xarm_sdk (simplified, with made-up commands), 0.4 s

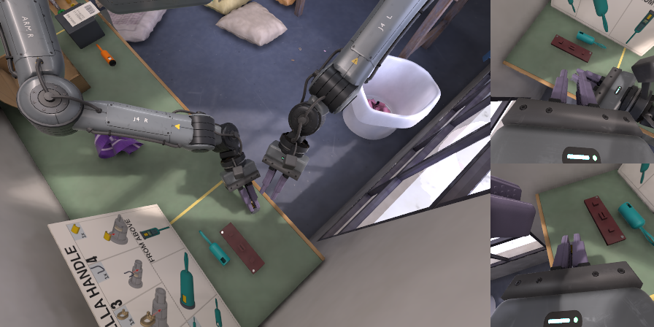R 535 155 50, 78 26 -57, 36 -93 6, 9. L 523 199 135, 55 -45 -71, -63 -77 -1, 21. Base. Camera 680 122 779, -35 4 -94, 14 99 -1
right.set_servo_cartesian([535.2, 154.9, 50.3, 174.2, -54.9, 25.6])
right.set_gripper_position(84)
left.set_servo_cartesian([523.5, 199.2, 135.2, -179.6, -45.1, -39.7])
left.set_gripper_position(187)
base.move(0.0, 0.0, 0.0)

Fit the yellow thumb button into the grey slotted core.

right.set_servo_cartesian([536.8, 155.8, 46.4, 174.2, -54.9, 25.7])
right.set_gripper_position(74)
left.set_servo_cartesian([523.4, 199.0, 135.2, -179.6, -45.1, -39.7])
